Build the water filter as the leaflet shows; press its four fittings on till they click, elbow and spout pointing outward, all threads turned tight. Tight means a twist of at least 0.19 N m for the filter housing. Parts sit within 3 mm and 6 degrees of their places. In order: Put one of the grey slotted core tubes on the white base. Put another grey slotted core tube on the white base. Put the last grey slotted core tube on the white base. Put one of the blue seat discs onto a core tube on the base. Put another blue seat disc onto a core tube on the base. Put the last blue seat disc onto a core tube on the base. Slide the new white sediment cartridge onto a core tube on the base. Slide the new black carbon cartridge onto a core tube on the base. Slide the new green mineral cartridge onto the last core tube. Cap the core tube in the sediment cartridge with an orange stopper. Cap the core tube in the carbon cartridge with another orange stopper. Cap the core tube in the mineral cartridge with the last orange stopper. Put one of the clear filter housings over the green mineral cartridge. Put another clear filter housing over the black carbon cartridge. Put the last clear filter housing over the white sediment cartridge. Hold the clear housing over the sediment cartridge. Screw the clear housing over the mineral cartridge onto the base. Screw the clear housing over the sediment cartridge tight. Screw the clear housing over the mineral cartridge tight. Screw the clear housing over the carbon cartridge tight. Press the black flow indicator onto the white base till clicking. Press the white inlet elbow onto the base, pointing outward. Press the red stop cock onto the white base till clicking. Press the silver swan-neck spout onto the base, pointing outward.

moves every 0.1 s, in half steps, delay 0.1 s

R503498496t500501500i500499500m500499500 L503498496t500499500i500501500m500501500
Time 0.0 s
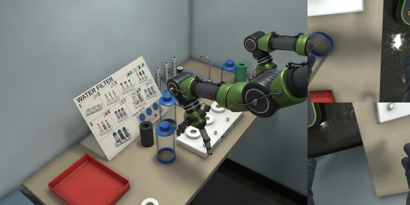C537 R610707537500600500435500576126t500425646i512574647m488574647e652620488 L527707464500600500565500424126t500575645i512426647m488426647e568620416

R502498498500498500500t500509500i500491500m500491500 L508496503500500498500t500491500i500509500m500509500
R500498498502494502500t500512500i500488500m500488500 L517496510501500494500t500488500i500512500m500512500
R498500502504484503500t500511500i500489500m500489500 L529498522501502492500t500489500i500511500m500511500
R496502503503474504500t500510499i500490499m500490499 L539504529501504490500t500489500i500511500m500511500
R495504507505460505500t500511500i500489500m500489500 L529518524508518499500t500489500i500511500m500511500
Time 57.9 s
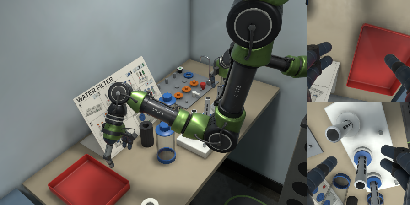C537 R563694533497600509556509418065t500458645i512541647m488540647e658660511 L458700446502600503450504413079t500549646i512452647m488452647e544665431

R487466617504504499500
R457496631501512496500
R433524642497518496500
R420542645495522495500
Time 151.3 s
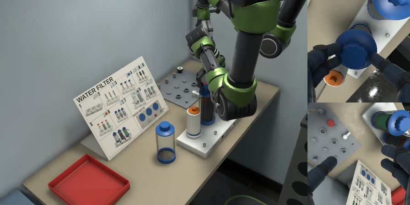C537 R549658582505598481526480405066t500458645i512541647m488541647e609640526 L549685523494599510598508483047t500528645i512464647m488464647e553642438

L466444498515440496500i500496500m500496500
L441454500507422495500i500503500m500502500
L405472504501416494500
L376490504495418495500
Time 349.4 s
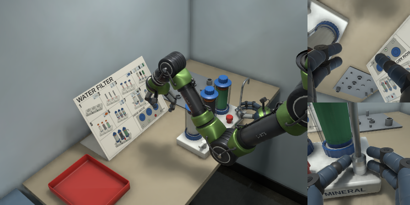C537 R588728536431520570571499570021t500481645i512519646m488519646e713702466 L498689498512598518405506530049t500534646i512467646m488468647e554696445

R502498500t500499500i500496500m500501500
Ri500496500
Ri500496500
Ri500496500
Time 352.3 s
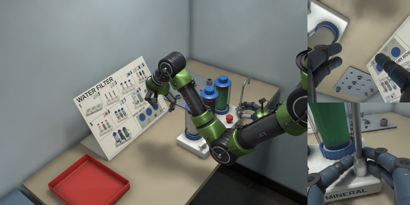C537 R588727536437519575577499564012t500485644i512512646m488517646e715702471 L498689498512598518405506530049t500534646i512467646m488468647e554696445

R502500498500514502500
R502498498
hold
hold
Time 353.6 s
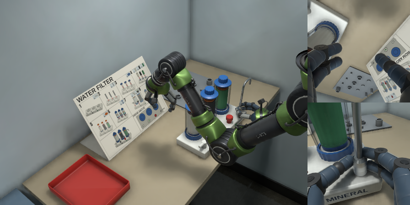C537 R588727536442519579580499560012t500485644i512512645m488517646e716703476 L498689498512598518405506530049t500534646i512467646m488468647e554696445

R504512499
R504512499
hold
hold
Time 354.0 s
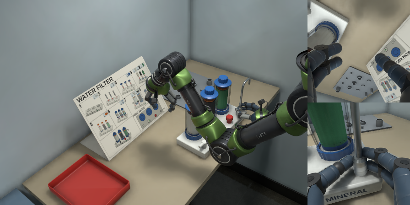C537 R588728536442518579580499560012t500485644i512512645m488517646e715703476 L498689498512598518405506530049t500534646i512467646m488468647e554696445

R504512499
hold
hold
hold
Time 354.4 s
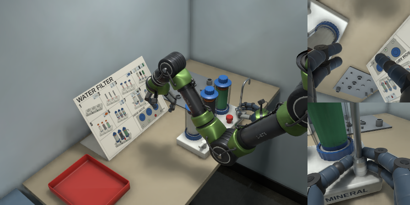C537 R588728536441518579580498560012t500485644i512512645m488517646e715703476 L498689498512598518405506530049t500534646i512467646m488468647e554696445

R504508499t500526487m500477489
R504502499
R504498499
R504496499
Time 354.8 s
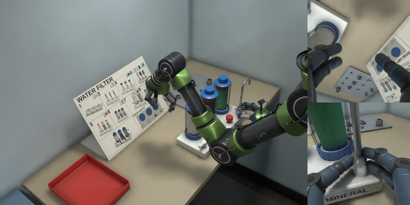C537 R588728536441519579580498560012t500485644i512512645m488516645e715703476 L498689498512598518405506530049t500534646i512467646m488468647e554696445

R502494498
L504498499
hold
hold
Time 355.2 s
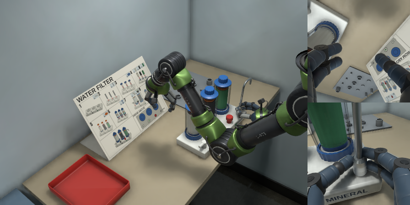C537 R588727536442519579580499560012t500485644i512512645m488516645e716703476 L498689498512598518405506530049t500534646i512467646m488468647e554696445

hold
R502498498
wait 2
R502494498498498498500t500523489i500481491m500479491
R502490498499496494500t500522490i500482491m500480491
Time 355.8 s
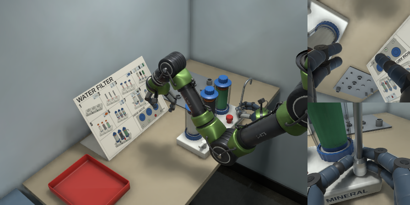C537 R588727536442519579580499560012t500485644i512511645m488516645e716703476 L498689498512598518405506530049t500534646i512467646m488468647e554696445

R500488498499496492500t500519492i500484493m500482492
R500488498499496492500t500513496i500489495m500487495
R500490498t500512496
R502494500501498496500i500490495
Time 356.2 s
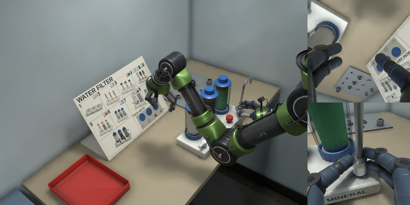C537 R588726536441522577579496561013t500484645i512512645m488516645e716703475 L499689498512598518405506530049t500534646i512467646m488468647e554696445

R502502498m500488495
R502508498
R500512498
R500514498
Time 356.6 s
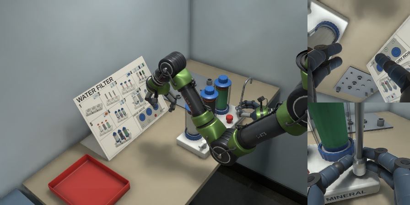C537 R588726535441523577578495562013t500484645i512512645m488516645e716703474 L499689498512598518405506530049t500534646i512467646m488468647e554696445

R500514500
R500514498
R502514498
R502516498t500515494i500489496m500486495
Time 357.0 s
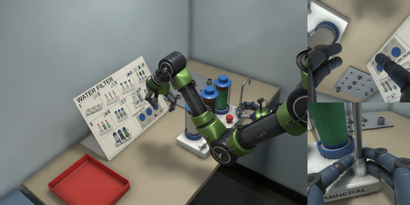C537 R588728536441522577578495562013t500484645i512512645m488516645e715703474 L499689498512598518405506530049t500534646i512467646m488468647e554696445

R502518498t500517493i500487495m500485494
R502518498t500519492i500485494m500483493
R502518498
Rt500521490i500486494m500485495
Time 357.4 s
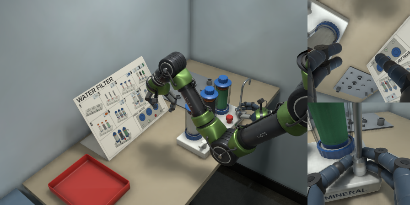C537 R588728536440521577578495562013t500484645i512512645m488516645e715703474 L499689498512598518405506530049t500534646i512467646m488468647e554696445

hold
hold
R502510498
R502504498
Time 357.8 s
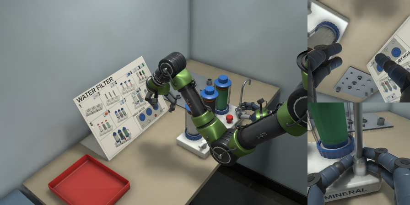C537 R588728536440521578578495562012t500485644i512512645m488517645e715703474 L499689498512598518405506530049t500534646i512467646m488468647e554696445

R502500498
R502498498
R502496498
R502494498
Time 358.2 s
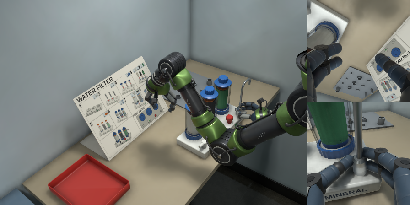C537 R588728536441522577578495562012t500485644i512512645m488517645e715703474 L498689498512598518405506530049t500534646i512467646m488468647e554696445

hold
R502494498
hold
hold
hold
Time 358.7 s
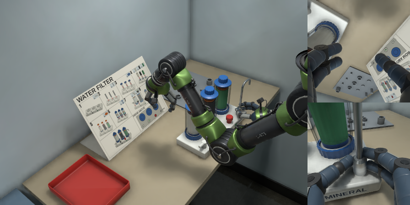C537 R588728536441523577578495562013t500484644i512512645m488517645e715703474 L498689498512598518405506530049t500534646i512467646m488468647e554696445

R502496498t500511495i500493497m500492497
Rt500501500i500499500m500499500
R502498498t500499500i500501500m500501500
R502498498t500498500i500503500m500503500
R509498493t500497500i500504500m500504500
R518496486t500492499i500511500m500508500
R534490472t500483500i500517501m500514501
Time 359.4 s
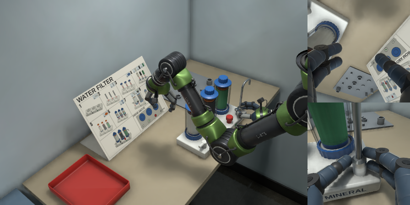C537 R588727535441523577578495562019t500481645i512514645m488519646e715703474 L499689498512598518405506530049t500534646i512467646m488468647e554696445

R547484464t500486500i500515501m500511501
R558474461t500492501i500510501
R559464463m500503500
R558452473
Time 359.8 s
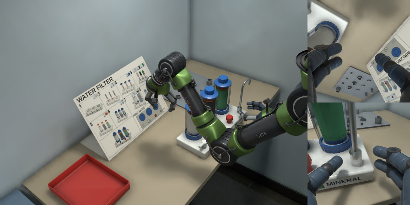C537 R594725531440523577578495562048t500466645i512530646m488531647e723698475 L499689498512598518405506530049t500534646i512467646m488468647e554696445

R553444481
R544450490i500501500
R531460494
hold
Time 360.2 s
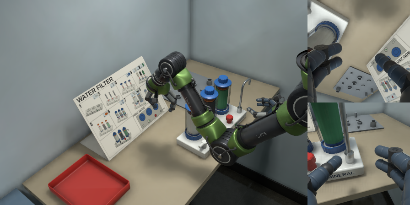C537 R602718527440523577578495562049t500466646i512532647m488533647e732691476 L499689498512598518405506530049t500534646i512467646m488468647e554696445

R508488499
hold
hold
R502498498
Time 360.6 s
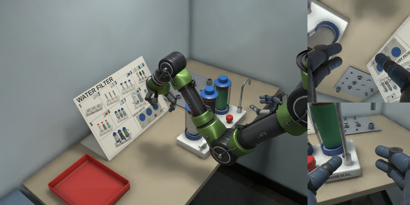C537 R604715527441523577578495562050t500466646i512533647m488533647e734689474 L499689498512598518405506530049t500534646i512467646m488468647e554696445

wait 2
R502492498e500494500 L502492498e500494500
R500480498e500482500 L500480498e500482500
R500466498e500466500 L500464498e500466500
R500450498e500454500 L500448498e498450502
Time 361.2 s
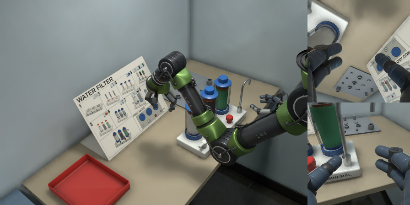C537 R604714527441523577578495562050t500466646i512533647m488533647e734689474 L499688498512598518405506530049t500534646i512467646m488468647e554696445

R502436498e500446500 L502436498e496442503
R502432498e500444500 L502432498e495438505
R502434498e500444500 L502434498e496440503
R500440498e500444500 L500438500e498442502
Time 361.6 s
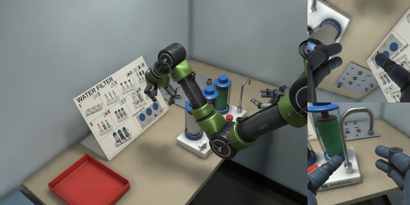C537 R604705527441523577578495562050t500466646i512533647m488533647e735681474 L499680498512598518405506530049t500534646i512467646m488468647e553688445

R500440498e498444500 L500440500e500442502
R500444498e498444500 L500444498e500442500
R500444498e498444500 L502444498e500444500
R502444498e500444500 L502444498e500444500
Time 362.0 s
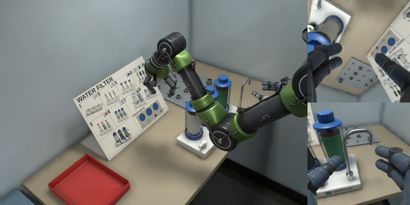C537 R604696527441523577578495562050t500466646i512533647m488533647e735672474 L498670498512598518405506530049t500534646i512467646m488468647e553678446

R502442498e500444500 L502442498e500444500
R502444498e500444500 L502442498e500444500
R500444498e498444500 L502442498e500444500
R500444498e498444500 L500442498e500442500
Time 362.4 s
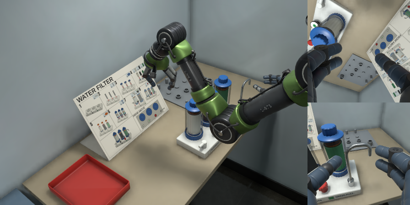C537 R604687527441523577578495562050t500466646i512533647m488533647e735663474 L499661498512598518405506530049t500534646i512467646m488468647e553670445

R500440498e498442500 L500442498e500442500
R502444498e500442500 L500446498e502444498
R502454498e498444502 L502456498e507448495
R502470498e498460502 L502470498e507464495
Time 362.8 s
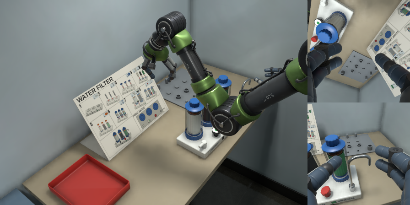C537 R604678527441523577578495562050t500466646i512533647m488533647e735654474 L498653498512598518405506530049t500534646i512467646m488468647e553661445

hold
R500494498
hold
hold
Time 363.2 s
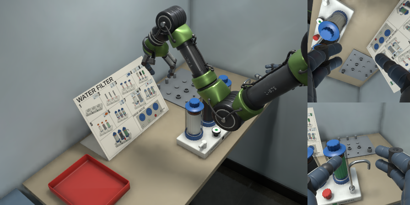C537 R604675527441523577578495562050t500466646i512533647m488533647e734649474 L499649498512598518405506530049t500534646i512467646m488468647e554656445

hold
hold
hold
hold
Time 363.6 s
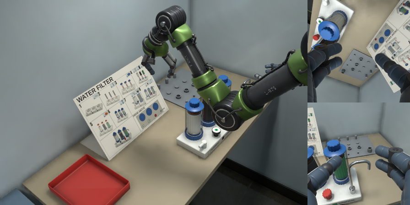C537 R604675527441523577578495562050t500466646i512533647m488533647e734649474 L498649498512598518405506530049t500534646i512467646m488468647e554656445

hold
hold
hold
hold
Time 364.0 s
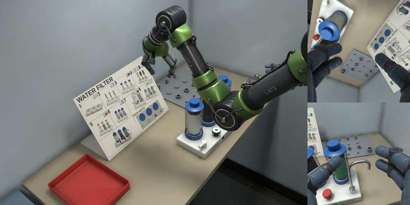C537 R604675527441523577578495562050t500466646i512533647m488533647e734649474 L499649498512598518405506530049t500534646i512467646m488468647e554656445

done
